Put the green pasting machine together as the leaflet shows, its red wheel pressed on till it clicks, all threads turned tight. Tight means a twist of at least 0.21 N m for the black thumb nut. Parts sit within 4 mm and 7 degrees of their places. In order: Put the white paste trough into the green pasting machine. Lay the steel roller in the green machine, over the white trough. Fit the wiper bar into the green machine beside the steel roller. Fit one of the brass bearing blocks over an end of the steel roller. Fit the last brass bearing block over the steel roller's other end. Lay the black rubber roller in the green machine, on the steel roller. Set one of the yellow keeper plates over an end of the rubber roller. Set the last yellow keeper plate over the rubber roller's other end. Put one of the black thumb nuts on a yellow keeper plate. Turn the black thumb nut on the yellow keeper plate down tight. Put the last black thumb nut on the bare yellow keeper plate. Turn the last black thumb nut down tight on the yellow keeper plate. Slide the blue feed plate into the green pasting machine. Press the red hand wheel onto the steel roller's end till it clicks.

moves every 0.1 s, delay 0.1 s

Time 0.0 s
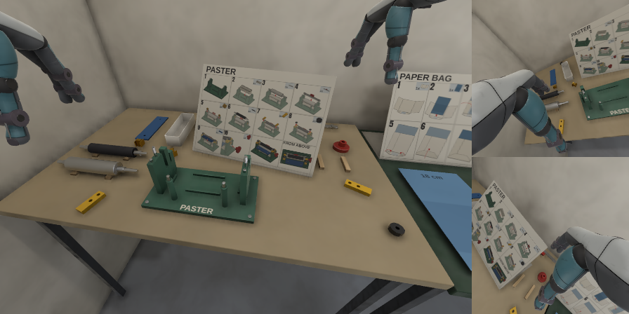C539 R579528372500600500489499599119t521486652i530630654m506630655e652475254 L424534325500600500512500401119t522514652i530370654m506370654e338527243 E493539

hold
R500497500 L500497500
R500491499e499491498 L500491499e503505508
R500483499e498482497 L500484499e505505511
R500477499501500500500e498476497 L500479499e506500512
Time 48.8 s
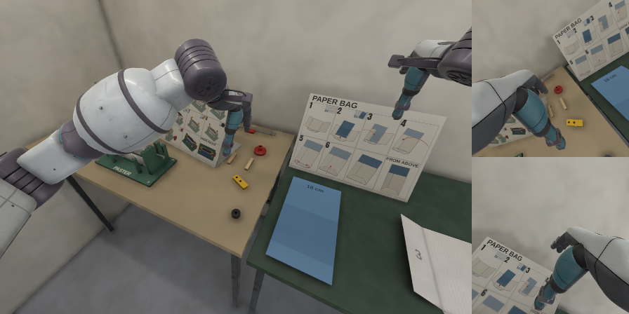C541 R608547373523587544540450577119t521486652i530630654m506630655e664539247 L501584371500600500456500410083t521511653i522372653m508444599e388575318 E508541

Lt500498501
L503503506500498500500t500491501i500503501m500500496
L508508514501496499500t500488501i500507502
L515514526502492499500t500487501i500510502
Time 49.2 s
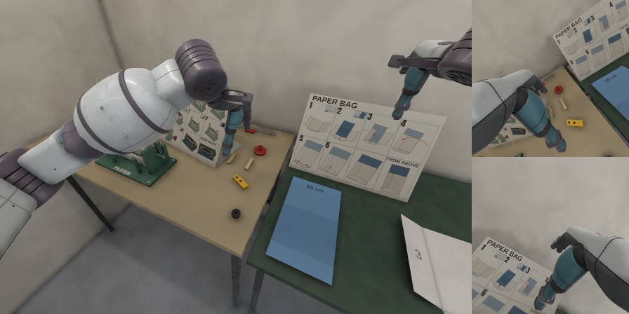C541 R608547373523587544540450577119t521486652i530630654m506630655e664539247 L502584372500600501457500410082t521511653i521371653m509446593e389575318 E508541

L520520537503489498500t500489500i500510501
L524523544503487497500t500489500i500510500
L526525548504485497500t500489499i500510499e536510512
L526526550504483497500t500489495i500510500e538509512
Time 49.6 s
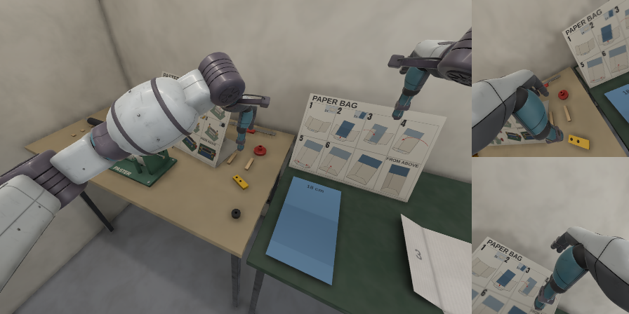C541 R608547373524587544540450577119t521486652i530630654m506630655e664539247 L509592387503600503470504405060t522495653i521384655m509446593e400580322 E508541

L524526551505481496500t500494496i500510497e540511510
L519526551505479495500t500495494i500510492e540513507
L515524550505477494500t500498495i500505495e539512505
L510522549505475492500t500499497i501504493e539510504
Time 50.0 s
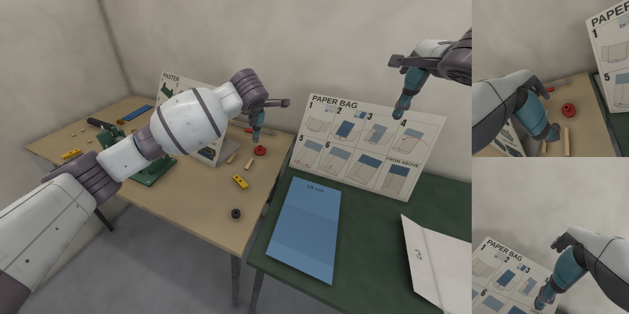C541 R608547373524587544540450577119t521486652i530630654m506630655e664539247 L519603409506599509498509400043t522485649i522398652m509446593e417584326 E508541

L506520547505473492500t500499498i500500499e538509503
L501518545505472491500t500496498i500504499m500500499e538507503
L498518543505471490500t499499498i500500499m500499500e539505502
L495516542505470490500t500500498e540501502
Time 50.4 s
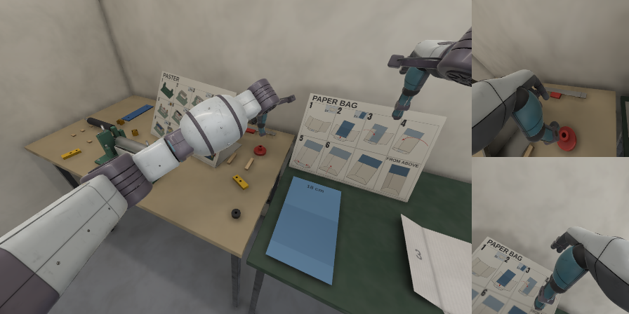C541 R608547373524587544540450577119t521486652i530630654m506630655e664539247 L522611429514598517536511408038t522482645i522401647m509446593e434587328 E508541

L494516540504470490500i500499498m500500501e543497503
L493515540504470490500e545492502
L493513539505471490500e549485504
L494511533504475492500
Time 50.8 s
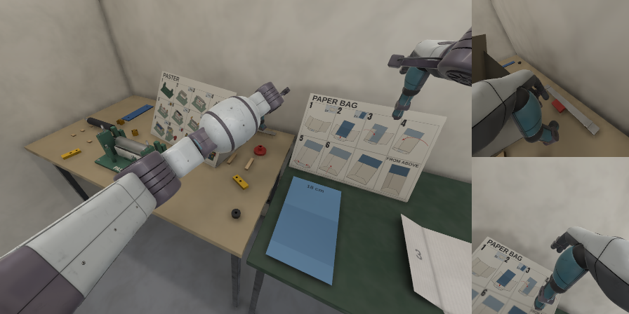C541 R608547373524587544540450577119t521486652i530630654m506630655e664539247 L520618447519594528573506432038t522482643i522402645m509446593e452586329 E508541

L496509524503481494500
L498505514503488496500
hold
hold
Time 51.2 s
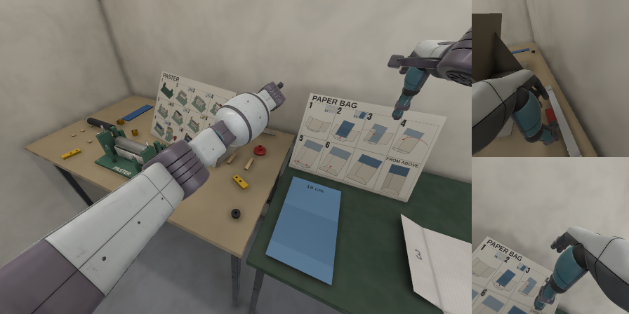C541 R608548373523587544540450577119t521486652i530630654m506630655e664539247 L518622458519591537589500455038t522482643i522402645m509446593e468578330 E508541

L499500500
hold
hold
hold
hold
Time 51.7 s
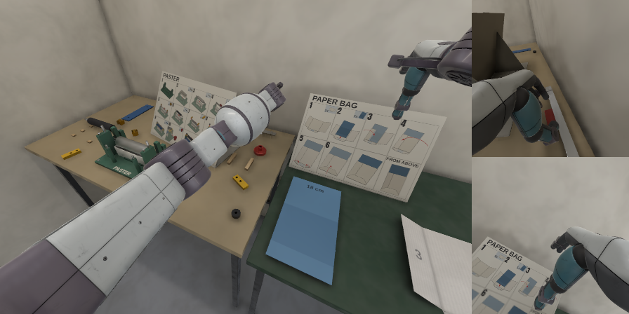C541 R608547373523587544540450577119t521486652i530630654m506630655e664539247 L518622459518591538590500456038t522482643i522402645m509446593e469578330 E508541

L500501500
L499510499
L499519498499499500500
L499524498
L500521499
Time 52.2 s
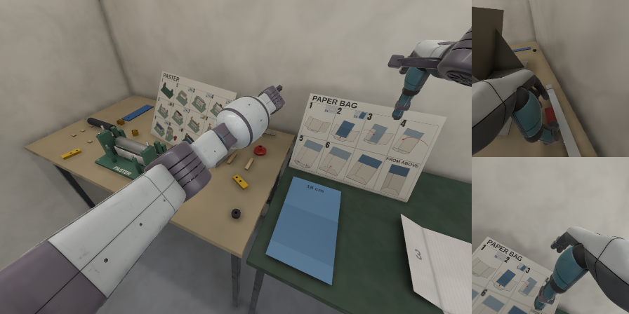C541 R608547373523587544540450577119t521486652i530630654m506630655e664539247 L518627458518591538590500457038t522482643i522402645m509446593e469580330 E508541

L500517500
L500511500
L500505500
hold
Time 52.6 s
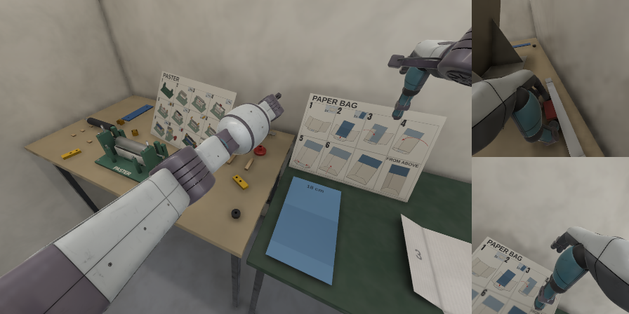C541 R608547373523587544540450577119t521486652i530630654m506630655e664539247 L518634458518591538590500457038t522482643i522402645m509446593e471582328 E508541

hold
L500502500
L500503500
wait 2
L500504500t501498497i501502497
L500505501t502495492i502505492
L500506501t502495492i502505492
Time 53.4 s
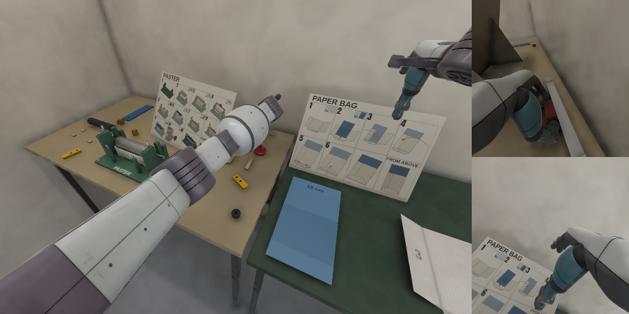C541 R608547373523587544540450577119t521486652i530630654m506630655e664539247 L518634458518591538590500457038t522482642i522402644m509446593e471582328 E508541

L501504501t501495494i501503496
Lt500496497i499498503
hold
Lt500498499
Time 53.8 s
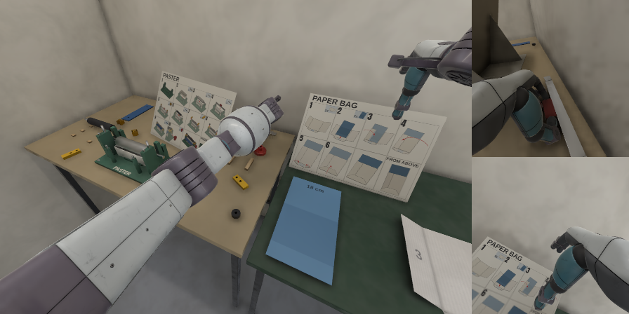C541 R608547373523587544540450577119t521486652i530630654m506630655e664539246 L518636458518591538590500457029t524475634i524406638m509446593e473582328 E508541

Lt501498500
hold
Lt500496500
Lt500496500
Lt500501500i500499500
L499502501t500498499i500504499m500500498
Li501505499m500500496
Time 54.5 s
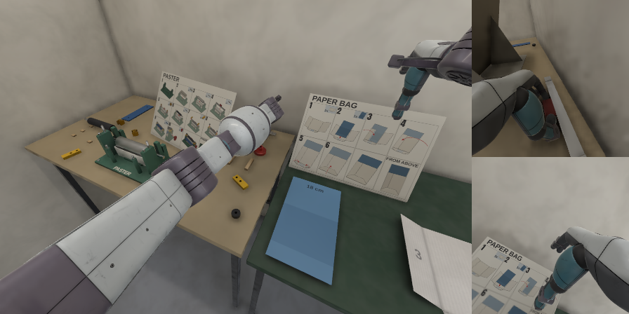C541 R608547373523587544540450577119t521486652i530630654m506630655e664539247 L518636459518591538590500457026t524471634i523405640m509446593e473582328 E508541

Lt500496499
L500498500t500496499i500505499m500500496
L500493500t500495499m500500496
L500486500i501506499
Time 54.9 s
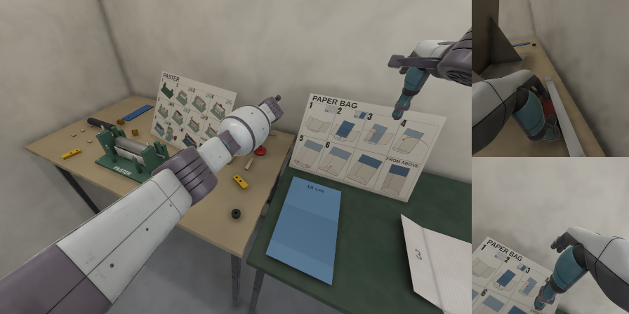C541 R608547373523587544540450577119t521486652i530630654m506630655e664539247 L518636458518591538590500457026t524472633i524406640m509446589e472582328 E508541

L501480499501501500500t501494498m500500497
L503474493503505502500t501493498i501507498e478505503
L506470486505511504500i501507498m500500498e464513501
L510468477507517506500t501492498i501508498m500500498e454520498
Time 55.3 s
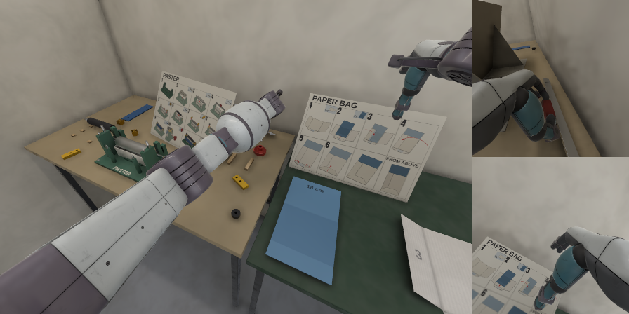C541 R608547373523587544540450577119t521486652i530630654m506630655e664539246 L519628457518590539589502455025t524472633i524407640m509445585e467582329 E508541

L512466471509521507500i501509498e450520496
L513467469510523508500t501491497m500500498e449515495
L512466471511524509500e452507497
L511469473511524510500t501489496i501510497e455502497
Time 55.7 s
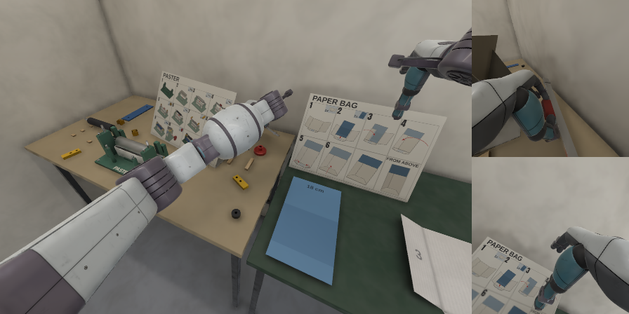C541 R608547373523587544540450577119t521486652i530630654m506630655e664539246 L524613447520587545572518433025t524472634i524407639m509445583e448590328 E508541

L509471476511524510500e457498497
L508473478512524510500t502488496i502511496m500499498e459495497
L506474480512524511500e460492497
L505474480512523511500t502487496i502512497e460489497
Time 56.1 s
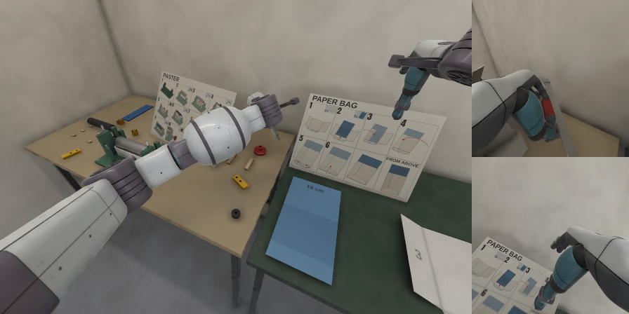C541 R608547373523587544540450577119t521486652i530630654m506630655e664539246 L528601436523582552541540418025t524472633i524407639m509445582e430589327 E508541

L503475480513523511500e460486497
L500476479513523512500t502486495i502513497m500500499e459484496
L496476477513522512500e458482494
L493477475513521513500e456479492
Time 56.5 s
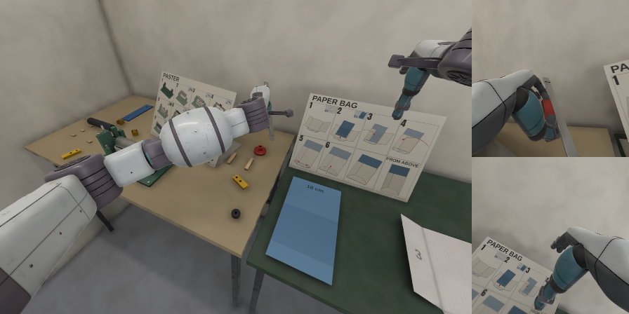C541 R608547373523587544540450577119t521486652i530630654m506630655e664539246 L529590428527577558505560420025t524472634i524408639m509444580e413583325 E508541

L490477474513521513500e456476491
L487478473513521513500e455474489
L484480471513521514500
L481479470514521515500
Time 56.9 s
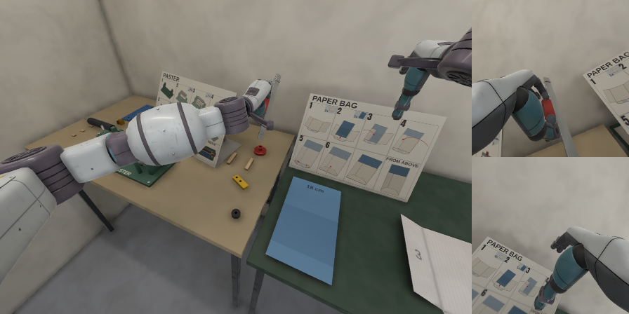C541 R608548373523587544540450577119t521486652i530630654m506630655e664539246 L526580417530570564470571437025t524472634i525408639m509444580e395574322 E508541

L480479470514520515500
L480480470513519514500
L481481472512518513500e464460483
L485485478510515510500e473465486
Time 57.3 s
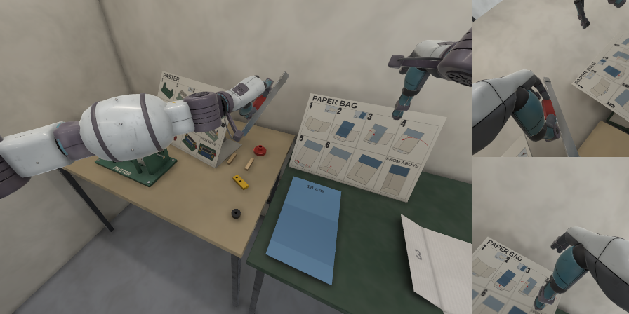C541 R608547373523587544540450577119t521486652i530630654m506630655e664539246 L518571404534563569439571465025t525472634i525408639m509444580e378561315 E508541

L489489485507511507500
L494495493503506504500
L498498498
hold
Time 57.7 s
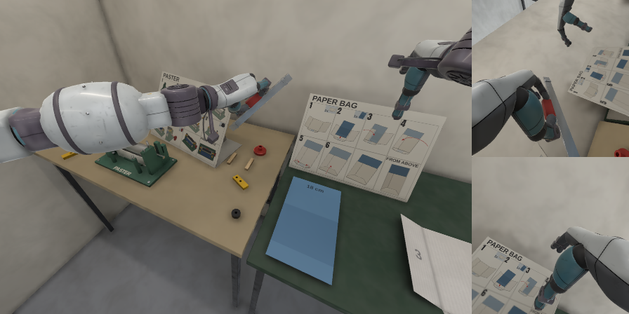C541 R608547373523587544540450577119t521486652i530630654m506630655e664539247 L514566397538559571427566483025t525472634i525408639m509444580e369551310 E508541

hold
hold
hold
hold
B500501500
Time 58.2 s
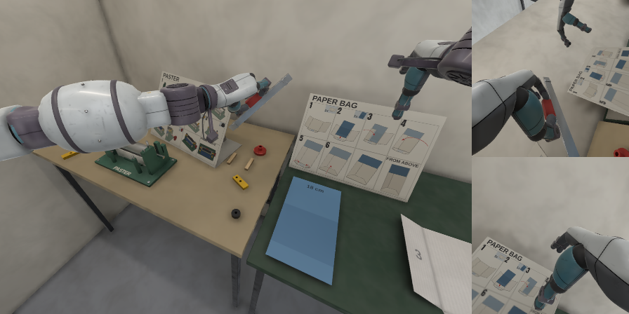C541 R608547373523587544540450577119t521486652i530630654m506630655e664539247 L514567397538560570427566483025t525472634i525408639m509444580e369550310 E508541

B500503500
B500505500
B500509500
B501512500
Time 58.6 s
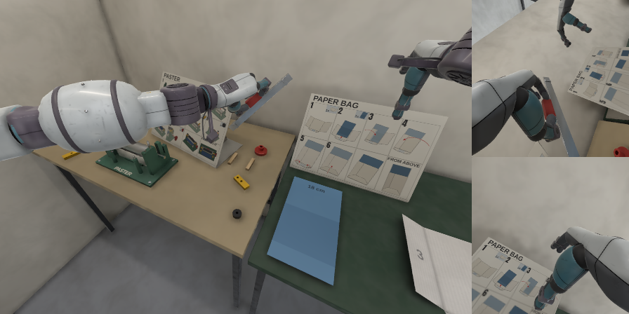C541 R608547373523587544540450577119t521486652i530630654m506630655e664539246 L514567397538560570427566483025t525472634i525408639m509444580e369550310 E508541

B501515500
B501518500
B500521500
B500523500
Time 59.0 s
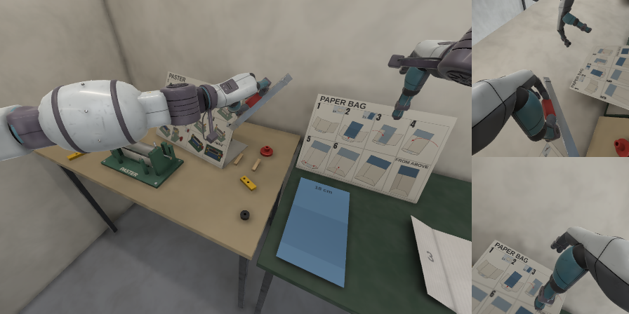C541 R608548373523587544540450577119t521486652i530630654m506630655e665539246 L514567397538560570427566483025t525472634i525408639m509444580e370550310 E508541

Lt503486495i501512497m500500499 B501525500
B501528500
B501530500
B501532500
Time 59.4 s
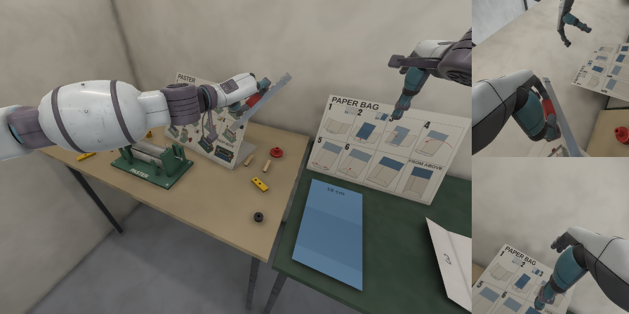C541 R608548373523587544540450577119t521486652i530630654m506630655e665539246 L514567397538560570427566483025t526472634i524408639m509444579e370550310 E508541

B501534500
B501536500
B502537500
B502538500
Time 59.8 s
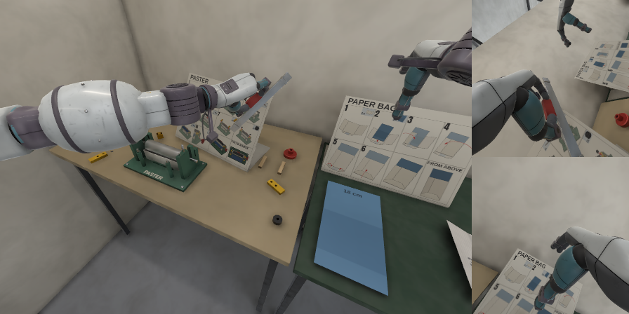C541 R608547373523587544540450577119t521486652i530630654m506630655e666539246 L514566397538560570427566483025t526472634i524408639m509445579e371550310 E508541

B501539500
B501540500
B501540500
B501540500
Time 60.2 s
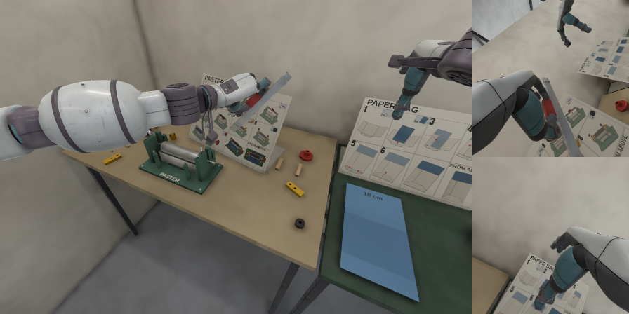C541 R608547373523587544540450577119t521486652i530630654m506630655e666539246 L514567397538560570427566483025t526472634i524408639m509445579e371550310 E508541

B501540500
B502539500
B502539500
B501538500
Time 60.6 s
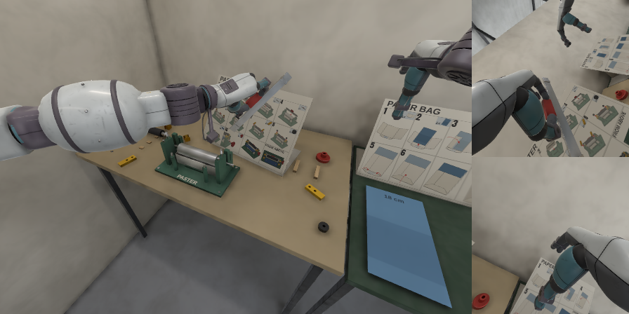C541 R608547373523587544540450577119t521486652i530630654m506630655e666539246 L514567397538560570427566483025t526472634i524408639m509445579e371550310 E508541

B501537500
Lt500486495i501512498 B501536500
B501534500
B501532500
